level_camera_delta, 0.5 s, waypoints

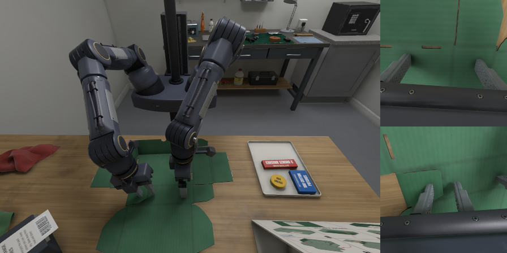R -160 534 288, 24 97 1, 97 -24 3, 34. L -32 547 343, 0 100 0, -3 0 -100, 109. Base. Camera 1422, -2 65 76, 100 2 0

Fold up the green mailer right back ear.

R450440510498489523501 L500510500500500500501 B500500500
